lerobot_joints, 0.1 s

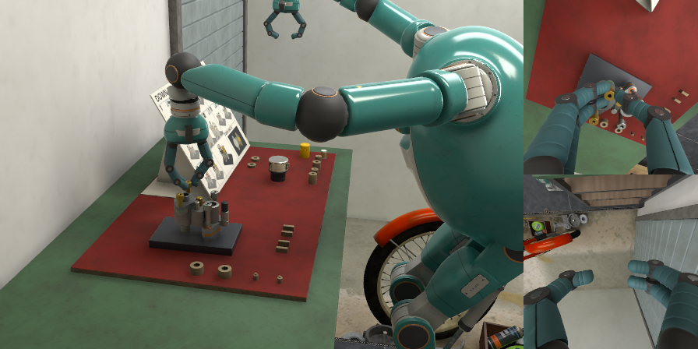R joints 111 85 -60 57 90 -112 -2, 540 -526 298, 1 0 -100, 100 1 1, 42, tips 0 -30 129, 12 29 130, -12 29 130. L joints 95 67 -55 71 -93 98 -128, 609 341 134, 0 -1 -100, -90 -44 1, 5, tips 0 13 145, 12 -9 147, -12 -10 147. Torso joints 395. Base. Camera 262 1387 610, 16 -91 -39, -98 -19 2
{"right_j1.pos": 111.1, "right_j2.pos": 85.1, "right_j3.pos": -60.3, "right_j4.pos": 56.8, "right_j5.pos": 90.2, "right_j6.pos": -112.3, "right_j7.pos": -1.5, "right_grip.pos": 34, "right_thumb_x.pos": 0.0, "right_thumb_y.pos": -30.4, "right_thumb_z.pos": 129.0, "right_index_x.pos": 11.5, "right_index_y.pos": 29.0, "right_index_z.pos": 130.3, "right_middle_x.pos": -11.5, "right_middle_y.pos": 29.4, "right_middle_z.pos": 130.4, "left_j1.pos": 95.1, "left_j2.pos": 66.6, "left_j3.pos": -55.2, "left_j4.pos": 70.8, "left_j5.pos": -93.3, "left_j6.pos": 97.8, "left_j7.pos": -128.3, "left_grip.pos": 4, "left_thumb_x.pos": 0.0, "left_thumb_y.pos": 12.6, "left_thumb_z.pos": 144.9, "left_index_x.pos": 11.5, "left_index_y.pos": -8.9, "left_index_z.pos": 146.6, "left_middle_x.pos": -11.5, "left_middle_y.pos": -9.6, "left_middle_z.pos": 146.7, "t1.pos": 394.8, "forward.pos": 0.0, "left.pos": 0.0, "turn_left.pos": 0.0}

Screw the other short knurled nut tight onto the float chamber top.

{"right_j1.pos": 111.1, "right_j2.pos": 85.1, "right_j3.pos": -60.3, "right_j4.pos": 56.8, "right_j5.pos": 90.2, "right_j6.pos": -112.3, "right_j7.pos": -1.5, "right_grip.pos": 33, "right_thumb_x.pos": 0.0, "right_thumb_y.pos": -30.0, "right_thumb_z.pos": 129.0, "right_index_x.pos": 11.5, "right_index_y.pos": 28.9, "right_index_z.pos": 130.4, "right_middle_x.pos": -11.5, "right_middle_y.pos": 29.1, "right_middle_z.pos": 130.3, "left_j1.pos": 95.6, "left_j2.pos": 66.4, "left_j3.pos": -55.8, "left_j4.pos": 70.4, "left_j5.pos": -93.1, "left_j6.pos": 98.1, "left_j7.pos": -155.7, "left_grip.pos": 0, "left_thumb_x.pos": 0.0, "left_thumb_y.pos": 7.0, "left_thumb_z.pos": 142.6, "left_index_x.pos": 11.5, "left_index_y.pos": -3.7, "left_index_z.pos": 144.2, "left_middle_x.pos": -11.5, "left_middle_y.pos": -6.1, "left_middle_z.pos": 145.4, "t1.pos": 394.8, "forward.pos": 0.0, "left.pos": 0.1, "turn_left.pos": 0.0}
